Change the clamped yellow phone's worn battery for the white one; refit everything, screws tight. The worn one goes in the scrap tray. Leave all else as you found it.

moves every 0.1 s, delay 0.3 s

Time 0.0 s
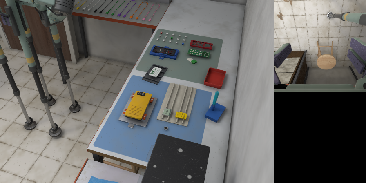C544 R328674540500600500535500594120e415639541

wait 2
B500498501
B501495502
B501492503
B502489504
B502487505
B502485507
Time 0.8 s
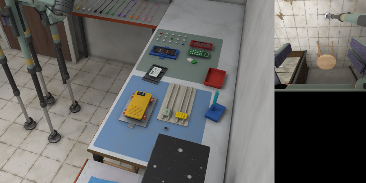C544 R328674538500600500535500594120e415639539

B502483507
B503481508
B504478509
B504476510
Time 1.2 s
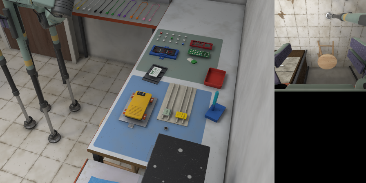C544 R329674533500600500533500594120e415639536

B504473511
B504471512
B505469513
B505468513
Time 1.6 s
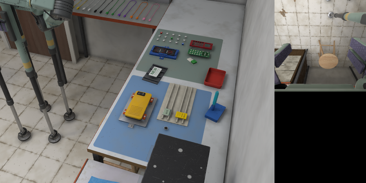C544 R329674524500600500531500595120e415639530

B506466514
B506465515
B506463516
B506461516
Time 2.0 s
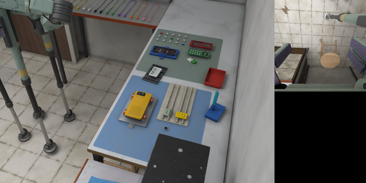C544 R330674511500600500527500596120e416639521

B506460516
B507459517
B507457518
B507457518
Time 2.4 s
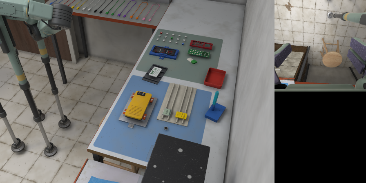C544 R333674496500600500523500597120e418639510

B507455518
B507455519
B508454519
B508454519
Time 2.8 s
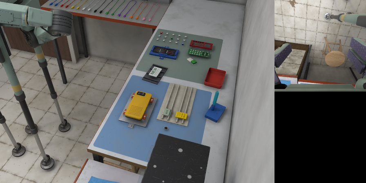C544 R336674476500600500517500599120e421639493

B508453520
B507454520
B508452520
B508452519
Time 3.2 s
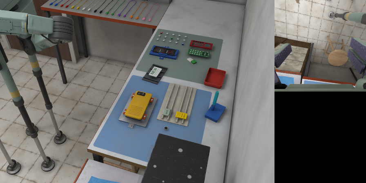C544 R341674457500600500511500599120e425639480

B508453519
B507454519
B507455519
B507455519
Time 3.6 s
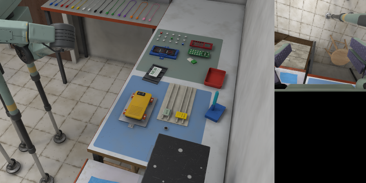C544 R347674441500600500506500600120e428639469

B508454519
B508455519
B507457518
B506458518
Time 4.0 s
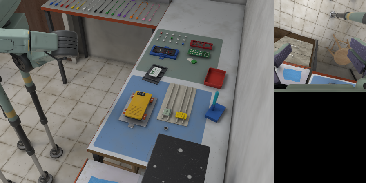C544 R354674421500600500500500600120e434639453

B506459517
B507460516
B507461516
B506463516
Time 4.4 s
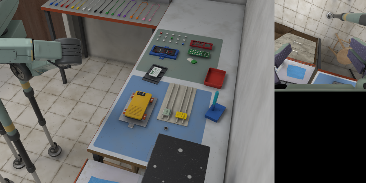C544 R361674405500600500495500600120e440639441

B505466514
B505467513
B505469513
B505470513
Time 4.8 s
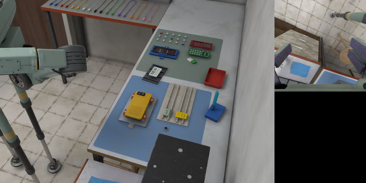C544 R368674392500600500490500599120e445639431

B504473511
B504475510
B503477509
B503479509
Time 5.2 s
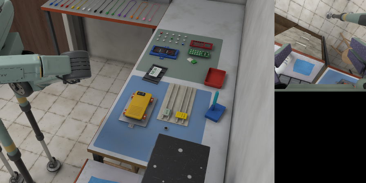C544 R374674381500600500486500599120e450639423

B503481508
B503484507
B502486506
B502489505
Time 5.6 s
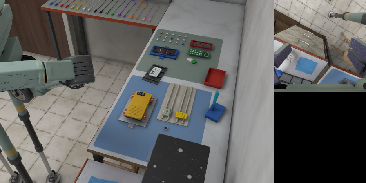C544 R378674374500600500484500599120e452639419

B501491504
B501494502
B500496501
hold
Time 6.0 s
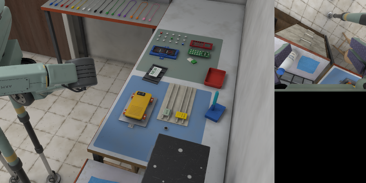C544 R381674370500600500482500598120e455639415

hold
hold
B501499500
B508494500
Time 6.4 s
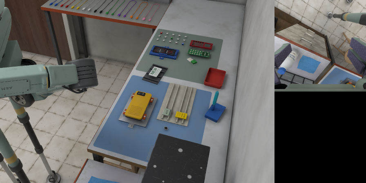C544 R382674368500600500482500598120e455639414

B520485501
B532476501
B541469502
B545466502
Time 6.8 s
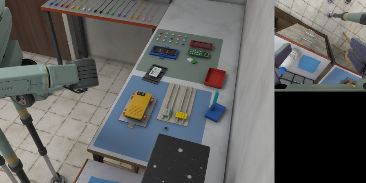C544 R383673368500600500482500598120e456639413

B545466502
B540470501
B531477501
B518487501
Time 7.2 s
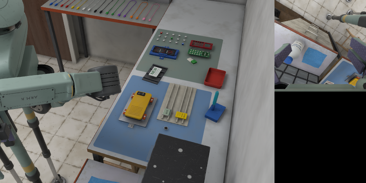C544 R404674358500600500481500598120e474639405

hold
hold
hold
hold
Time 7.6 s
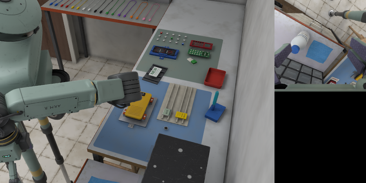C544 R417674352500600500481500598120e490639398

hold
hold
hold
R500496500e500496500
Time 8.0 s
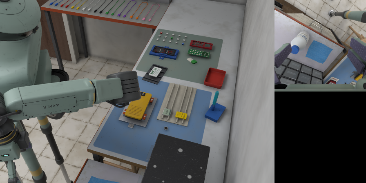C544 R416674352500600500481500598120e489639398

R500489500e500489500
R500481500e500482500
R500479500e500479500
R500482500e500481500
R500490500e500488500
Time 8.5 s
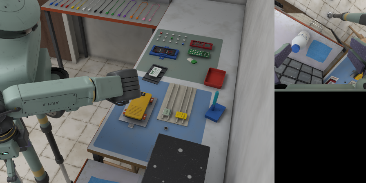C544 R416670352500600500481500598120e489637398

hold
hold
hold
hold
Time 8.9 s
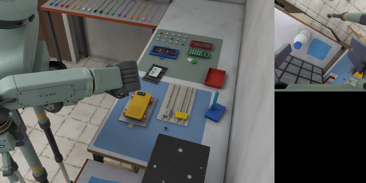C544 R416664352500600500481500598120e489629398

R505501501500499500476
R513502502500498500500
R526504504500495500500
R536507506500493500500
R546509509500491500500
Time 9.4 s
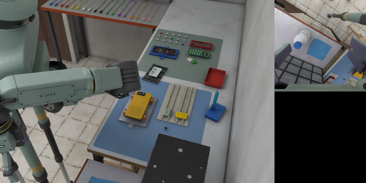C544 R418664352500600500480500598119e491630400

R553510511500490500500
R554511515500489500500
R553512518500489499500e514515549
R551513522501489499500e508509556
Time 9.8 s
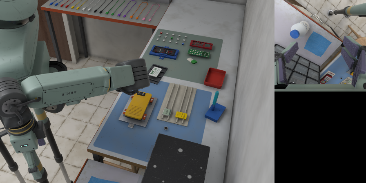C544 R431667354500600500471500596096e497635409

R549513525501490499500e502504560
R547514528500490499500e497504561
R545514532500489499500e491502562
R544515536500489500500e487505561
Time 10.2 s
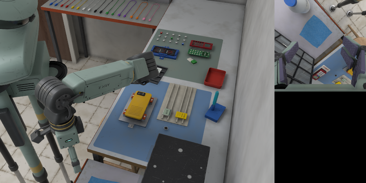C544 R454672362500600500456500590096e504643430

R541515537500490500500e486510556
R538517540501489500500e479505557
R534517542501489499500e475504554
R531517545500490499500e468501553
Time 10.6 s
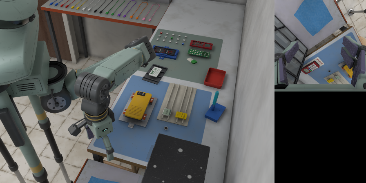C544 R474678375500600500443500582096e502645456

R529518546500490499500e468507549
R526518548501490499500e464505546
R522519549501490500500e461505543
R519519551501490500500e462510539
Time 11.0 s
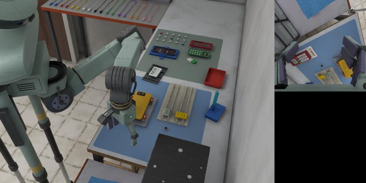C544 R489686393499600499431500572096e491648480

R515520551500490500500e462516536
R512521552500490499500e454506533
R509521553501490499500e452505530
R505520553501490500500e455512526
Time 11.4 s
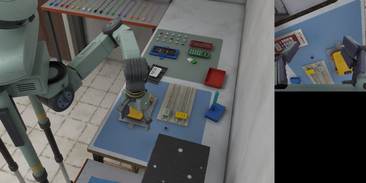C544 R499694414500600500421500561096e476652499

R501521552500490500500
R499521553500491500500
R497520549501492500500
R496517541501493500500
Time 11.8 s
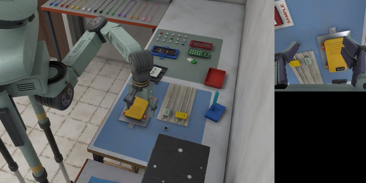C544 R503704439500600500412500548096e452659515

R497514532501494500500
R498509523501495500500
R498506514
R499503506
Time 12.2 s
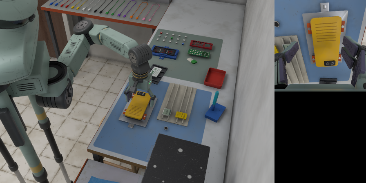C544 R502711456500600499408500538096e439665520

hold
hold
hold
R499503499500499500500
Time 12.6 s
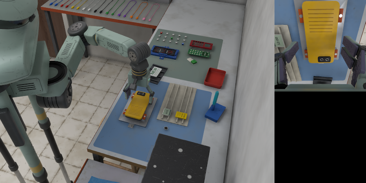C544 R501714464500600500406500534096e433667521

R497508498
R498514498500499499500
R499517499
R500515500
R500510500
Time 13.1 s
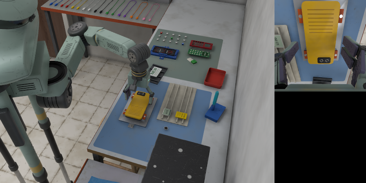C544 R500717463500600500406500533096e433669521

hold
R500501500
R500500500500500500472
hold
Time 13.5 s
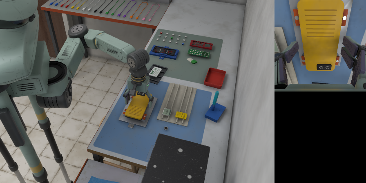C544 R500722463501600500406501533096e432671521

hold
hold
hold
hold
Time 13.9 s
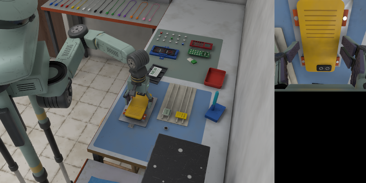C544 R500722463501600500406501533089e432671522

hold
hold
hold
hold
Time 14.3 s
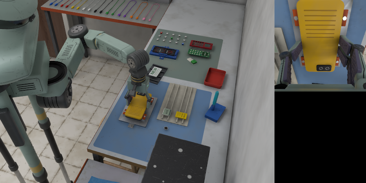C544 R500722463501600500406500533079e432671522

R500496500
R500491500
R500485500
R500483499500499501500
R499488493500493501500
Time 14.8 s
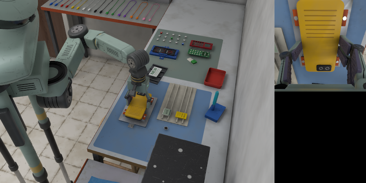C544 R500721463501600500406501533079e432671521

R498490485500486500500
R496494475500478500500
R495497467500470500500
R494500459500461500500
